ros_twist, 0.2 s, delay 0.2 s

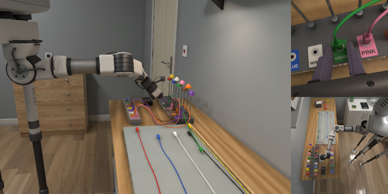R 734 523 48, 66 26 -71, 37 -93 0, 24. Base. Camera 837 -734 442, -18 95 -28, 98 19 3

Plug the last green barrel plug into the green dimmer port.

twist: {linear: {x: -0.022, y: -0.030, z: 0.180}, angular: {x: 0.00, y: 0.06, z: 0.04}}
gripper: {position: 0.024}
cmd_vel: {linear: {x: 0.000, y: 0.000}, angular: {z: 0.00}}
